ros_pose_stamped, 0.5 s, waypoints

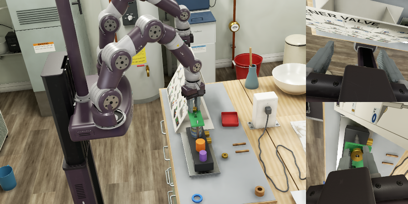R 422 -30 186, 0 1 -100, 93 38 0, 25. L 424 235 314, 0 0 -100, 0 -100 0, 94. Base. Camera 221 -1419 1131, 1 84 -54, 99 -7 -9
right_pose: {position: {x: 0.4223, y: -0.0299, z: 0.1859}, orientation: {x: -0.557, y: -0.830, z: -0.004, w: 0.002}}
right_gripper: {position: 0.0254}
left_pose: {position: {x: 0.4241, y: 0.2346, z: 0.3136}, orientation: {x: -1.000, y: 0.000, z: -0.001, w: 0.000}}
left_gripper: {position: 0.0940}
base: {forward: 0.0000, left: 0.0000, turn_left: 0.000}

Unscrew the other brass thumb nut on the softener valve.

right_pose: {position: {x: 0.4219, y: -0.0307, z: 0.1862}, orientation: {x: -0.048, y: -0.999, z: -0.004, w: -0.004}}
right_gripper: {position: 0.0214}
left_pose: {position: {x: 0.4241, y: 0.2345, z: 0.3137}, orientation: {x: -1.000, y: 0.000, z: 0.000, w: 0.000}}
base: {forward: 0.0002, left: 0.0000, turn_left: 0.000}
